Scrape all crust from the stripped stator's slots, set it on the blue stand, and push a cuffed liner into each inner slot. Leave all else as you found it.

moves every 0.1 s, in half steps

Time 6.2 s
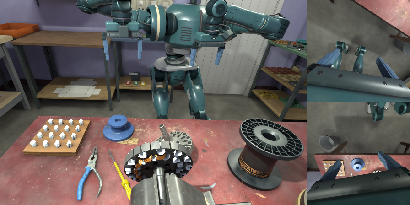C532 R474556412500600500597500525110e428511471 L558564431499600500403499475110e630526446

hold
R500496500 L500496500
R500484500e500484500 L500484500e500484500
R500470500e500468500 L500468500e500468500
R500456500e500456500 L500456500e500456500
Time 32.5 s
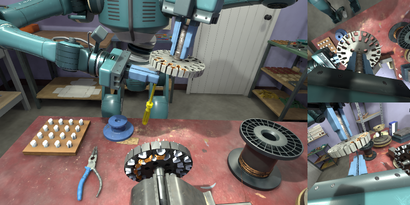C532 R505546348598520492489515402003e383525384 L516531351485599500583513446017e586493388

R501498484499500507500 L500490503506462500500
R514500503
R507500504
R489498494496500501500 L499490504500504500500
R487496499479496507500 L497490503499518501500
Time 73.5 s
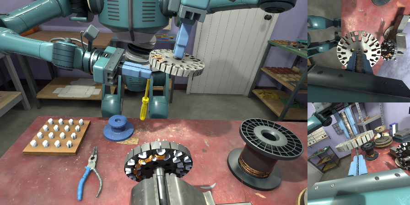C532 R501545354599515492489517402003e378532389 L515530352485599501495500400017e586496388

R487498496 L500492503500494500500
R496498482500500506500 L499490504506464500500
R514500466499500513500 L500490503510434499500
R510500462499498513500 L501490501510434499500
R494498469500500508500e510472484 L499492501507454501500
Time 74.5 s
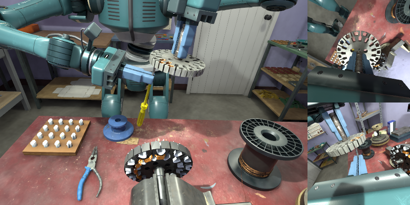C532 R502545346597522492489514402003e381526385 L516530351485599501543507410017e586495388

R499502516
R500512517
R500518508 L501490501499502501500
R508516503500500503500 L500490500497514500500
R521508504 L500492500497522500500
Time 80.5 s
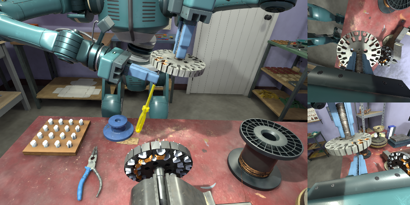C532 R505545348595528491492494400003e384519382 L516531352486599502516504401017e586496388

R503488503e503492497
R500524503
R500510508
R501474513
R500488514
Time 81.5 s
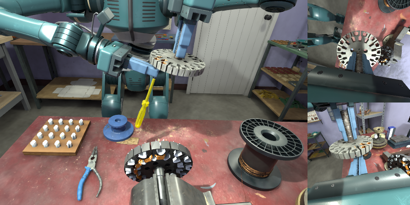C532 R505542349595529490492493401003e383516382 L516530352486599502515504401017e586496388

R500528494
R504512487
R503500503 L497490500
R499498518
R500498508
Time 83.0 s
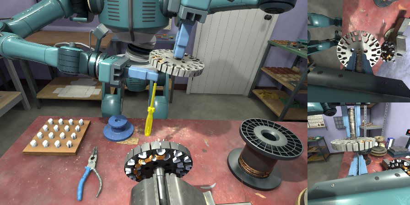C532 R505545350599512490492483402003e383535388 L515531352485599502500502400017e586497387

R503468503 L501490499
R501494504
R496526504
R497508503
R500474503
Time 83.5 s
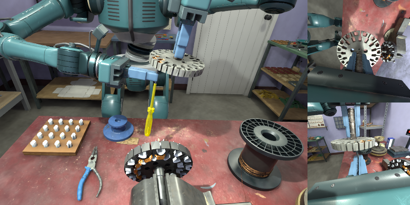C532 R505545350599511491493484402003e383535387 L515531352485599502500502400017e586497387

R496488504
R490524504 L501490501500494500500
R497510494500498494500 L500492500503472500500
R511476486501498490500 L500490497506448500500
R516492482504498490500 L501490499507434499500e500484503
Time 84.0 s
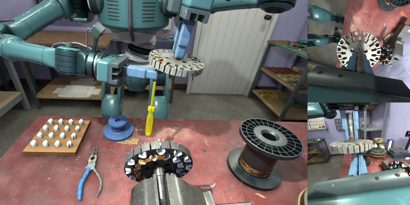C532 R505542348599508491493484402003e384537388 L515530352485599502518505402017e586496388

R511526483504500490500 L501492499507436499500e500484503
R506510489 L501492499504458499500e504492504
R501474496500500497500 L501490499500482500500e503496503
R496488499 Le501498501
R493524501
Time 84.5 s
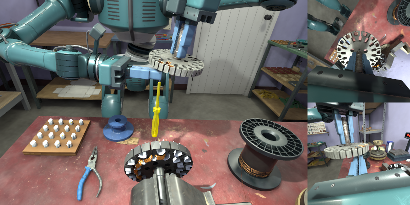C532 R507542344600505491492487401003e387540388 L515530352485599501546508412017e586495388

R496510501
R503474503
R504486507
R503522508
R493528501
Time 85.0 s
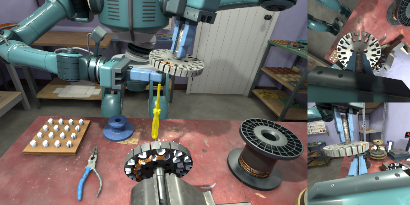C532 R507544345600505491492487401003e388542388 L515531352485599501547508412017e586495388

R486508494
R496498501
R508500511
R503500506
R489498497 L503490500499504499500
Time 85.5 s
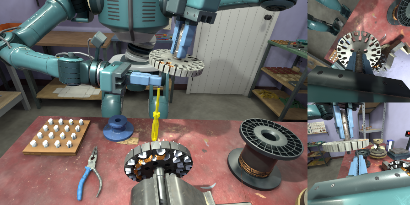C532 R507546345600505491492487401003e388543389 L515531352485599501546508412017e586495388

R490498510497500503500 L503490500494526500500
R501500530496500507500 L501490501493550501500
R494498534496500510500 L501492501490562501500
R480496525496498510500 L500492500490560501500e500500500
R491498517496498507500 L500492500494536500500e501498501
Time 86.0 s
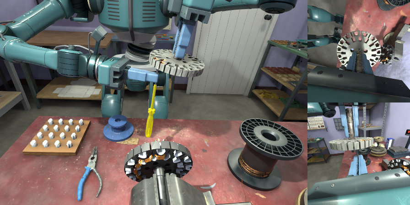C532 R504545349599511490492484402003e383537389 L515531352485599502506502400017e586496388

R513502510 L500490500497512500500e501498501
R506500506 Le501498501
R487498501
R489498497
R503502492
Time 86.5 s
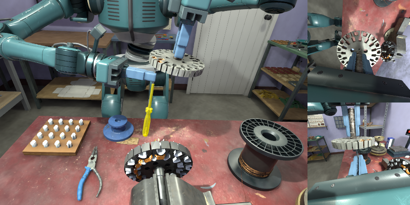C532 R504545350599512491493483402003e382536388 L515531352485599501500501400017e586497388

R507512493
R499518496 L501490501500502500500
R484512493500500497500 L499490501497512500500
R477502489 L499490501497522500500
R480498491500500497500 L500492503499518501500
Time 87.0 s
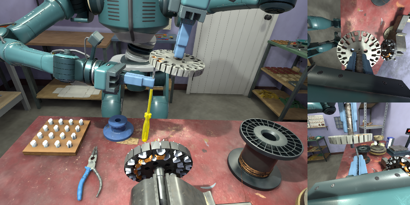C532 R502548347599511491493483402003e383540390 L515531352485599501492500400017e586497387

L500490503
hold
R501498501
R501496501
R504484504
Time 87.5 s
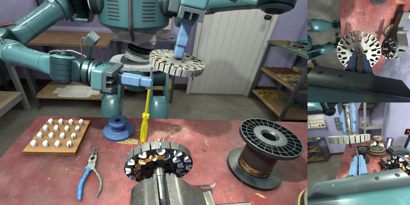C532 R501548347599510491493483402003e382540391 L515530352485599502489500401017e586497387

R506472508
R504462510 L499490501500498500500
R501464510
R497498508e494492500
R494530506
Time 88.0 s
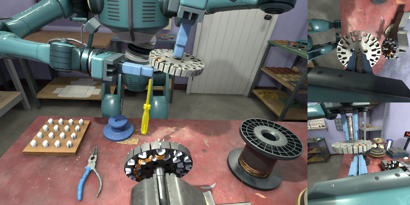C532 R502543348599510491493483402003e381535389 L515530352485599502489500401017e586497387

R499510504 L501492499
R504474501 L501490499499494501500
R506490492501498496500 L503490500503472500500
R506526480503498492500 L501492499504448499500
R511512475506500489500 L500492497507436499500e501484504
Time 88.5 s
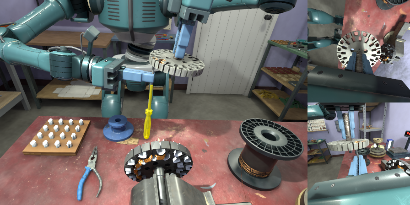C532 R503545345599506492493486401003e383539389 L515531352485599501513503401017e586497388

R520476475504500490500 L501490499507436499500
R513490484501500493500 L503490500504458499500
R501524496
R496510501 L501490499500496500500
R501474504
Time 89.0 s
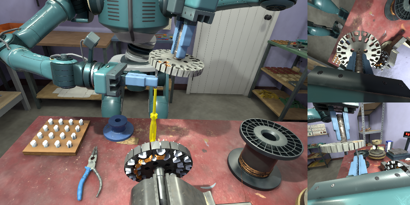C532 R505544342600502491491488401003e388544389 L515530352485599502536507407017e586495388

R504486507
R501520507
R492526500
R487508496
R499500501
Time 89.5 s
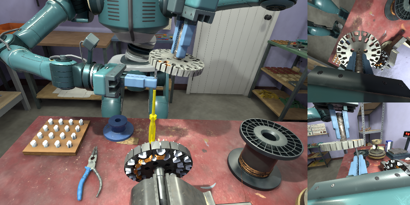C532 R504545342600503491492488401003e388544390 L515530352485599502536507407017e586495388

R510500510 L503492500
R503500506
R487498499 L500492500497504500500
R484498516497498506500 L500490500493536501500
R489498540493500510500 L501490501490566501500
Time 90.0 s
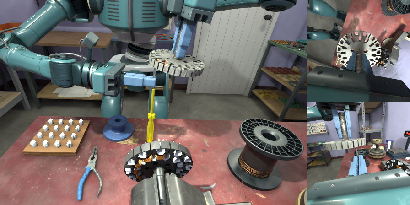C532 R503545344600505492492487401003e386543390 L515530352485599501519504402017e586495388

R483496540493500510500 L501490501490566501500
R477496528496498507500 L499492501493548501500
R493498516 L500492497494522500500
R513500510499498501500 L501492499497506500500
R506498506 L501490499
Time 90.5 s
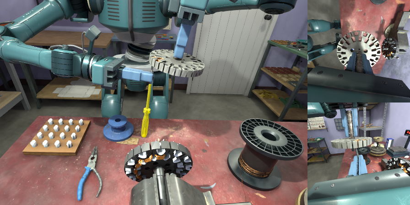C532 R502545349599510491492484402003e381538390 L516531352485599502488500401017e586497387

R489498503501498504500
R492496500511500520500 L499490499500488500500
R503498500521504535500e502388456 L500490500500482500500
R506496500517504528500 L501490499500486500500
R503498500507502513500
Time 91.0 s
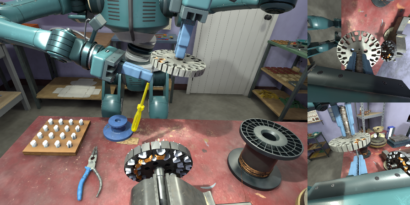C532 R501545348596528491492494400003e380522385 L516531352486599502496501400017e586497388

hold
R501500501
R503496503
R504480504
R504470504499500501500
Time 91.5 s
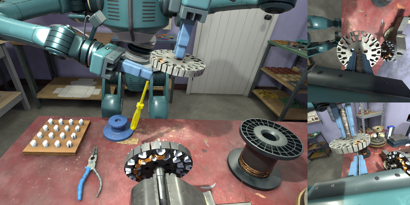C532 R501542348595529490492494401003e380520384 L516530352486599502496501400017e586497388

R503498506
R500528506
R501508504
R504474504
R504490504
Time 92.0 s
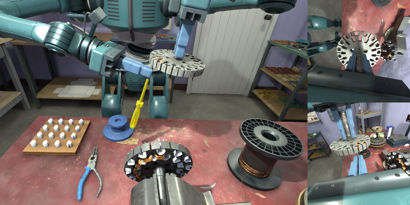C532 R501542348595529490491494401003e380518384 L516530352485599502496501400017e586497387

R501524504 L499490501
R504510496
R509476489
R507490490
R501524496
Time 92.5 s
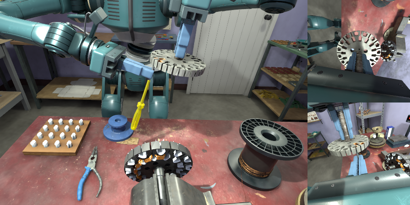C532 R502543346595529490492494401003e381519384 L516530352486599501497501400017e586496388

R501510501
R504474501
R504484501
R501520501
R496528513
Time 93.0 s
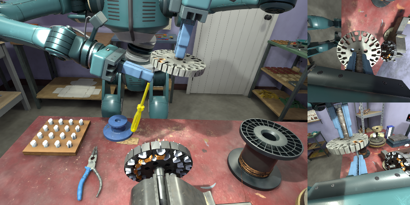C532 R502545346595529490492494401003e381521384 L516531352486599501497501400017e586496388

R493510521
R500500506
R507498484
R504500496
R497500517
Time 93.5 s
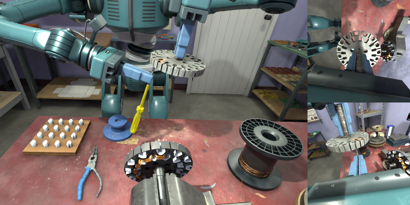C532 R501545347595529490492494401003e381522384 L516531352486599502496501400017e586496388

R499500510
R507498487503498500500
R510498484523502492500 L497490500500492503500
R507496496540508486500 L496492501501486501500
R501496501531508489500 L496490504501488501500
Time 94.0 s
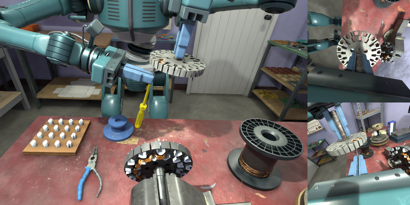C532 R502545347597524493489513401003e382525385 L515531351486599501503501400017e586496388

R500496500 L499490504
hold
hold
R501480499
R503468500
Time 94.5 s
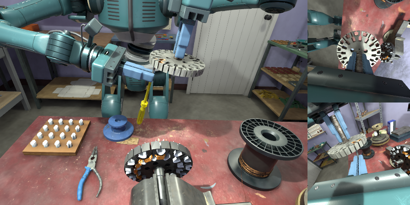C532 R502542347597524492489515402003e382525385 L515530351485599501505501400017e586496388

R500494500
R497528500
R499510499
R501474501 L499490501500506500500
R497488514501500496500 L499490504496528501500
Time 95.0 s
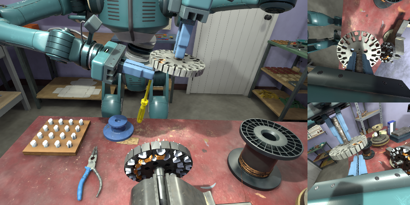C532 R502541347597523492489514402003e381524384 L516530351486599501501501400017e586496388

R489522525503502492500 L499490504493552501500
R491508531503502489500 L497490503493564501500
R497472531501502490500 L499490501493564501500e499500499
R499488521500500494500 L501492504496542501500e501498501
R496524507500500497500 L501492504e501498501
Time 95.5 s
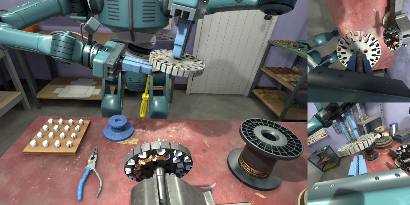C532 R501543354598517492489516402003e378529388 L516531352485599501457495410017e586498387

R497508500 Le500498500
R503474500
R506486500
R503522500
R492528500
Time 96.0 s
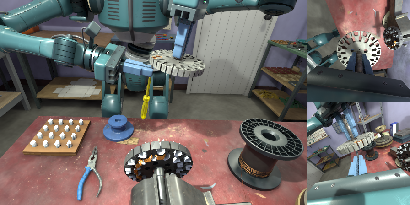C532 R501544354598516492489517402003e379531389 L516531352486599501458495410017e586498387

R484510499
R497500500
R514500500
R506500500
R487498496 L500490503500496500500
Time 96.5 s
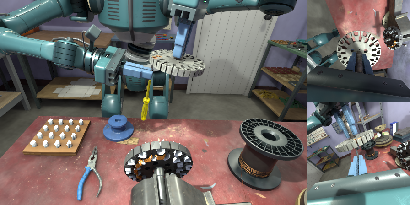C532 R501545354598516492489517402003e379532389 L516531352485599501458495410017e586498387

R496498482500500506500 L497490503506464500500
R513500465499500513500 L500490503508432500500
R510500462499500513500 L501492501508434500500
R497500469497500508500 L500492500507454501500
R500500486499500504500 L497490503504476501500
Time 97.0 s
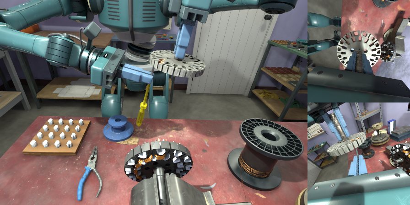C532 R501545346597523493489514402003e381528386 L515531351485599501503501400017e586497388

R511500500
R506500503
R490498496
R489498503
R497502514
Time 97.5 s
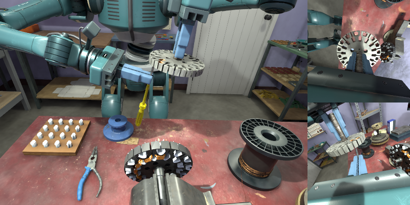C532 R501545347597524493489515402003e381527385 L515531352485599501504502400017e586497388

R500512517
R500520508 L500490500500502500500
R508516503 L500490500497512500500
R520508503500500503500 L499490501497522500500
R518502504 L501490501499518501500
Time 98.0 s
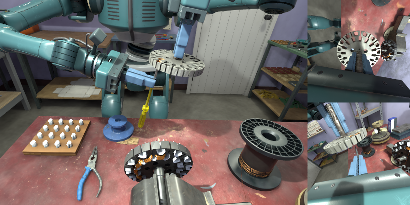C532 R504549348597525493489515402003e382528385 L515530352485599501494500400017e586497387

R506498503499500501500 Le503496503
R499498501
R499498501
R501496501 L499490501
R503484500
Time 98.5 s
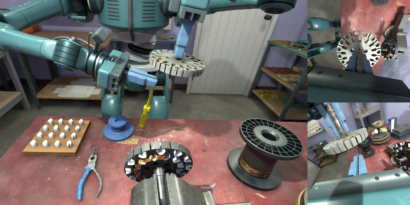C532 R504548348596525492489514402003e383527384 L515530352485599502493501400017e586497387

R506470500e501470490
R510462499 L500490503499502501500
R511466497
R504500496
R497528497 L499492501500500500500
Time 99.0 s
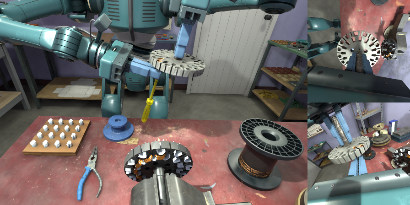C532 R506544348597525493489514402003e384522382 L516531352485599501492500400017e586497388

R496510499
R501474499
R497490497
R490524499 L500490503500506500500
R490510507503502494500 L499490501497528500500
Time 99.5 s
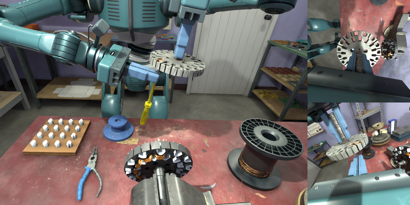C532 R505545347597525493489514402003e384524383 L516531351486599501489499401017e586497388

R499474518504502490500 L497490503493552501500
R500490528501502490500 L500490506492564503500
R496524527501502490500 L500492506493562501500e499502499
R493510516 L500492503496542501500e500500500
R496474504500500497500 Le501496501
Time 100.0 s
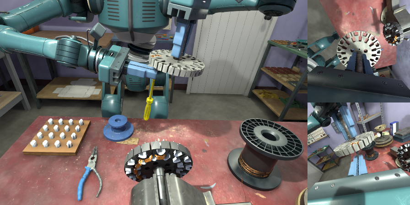C532 R504543353598517492489517402003e381530387 L515530351485599501447493416017e586498387

R496490499
R494524500
R496508499
R501474499
R506486500
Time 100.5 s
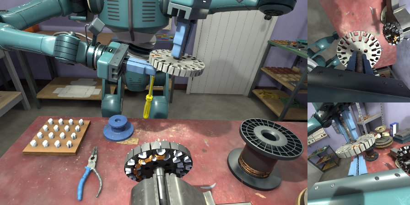C532 R504541353598517492489516402003e380528386 L515530352485599501447493416017e586498387

R506522500
R493528499
R482508499
R497498500
R514500500
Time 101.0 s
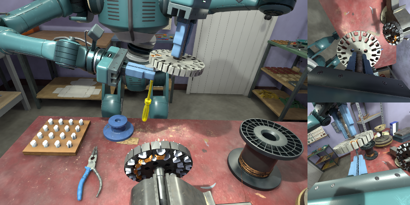C532 R504545353598517492489516402003e380531388 L515530352485599501447493416017e586498387

R504500499
R486498497 L499492501501496499500
R496498490501500504500 L497490503504474499500
R517502483500500508500 L500490503508450500500
R516500473497500511500 L503490503508438500500
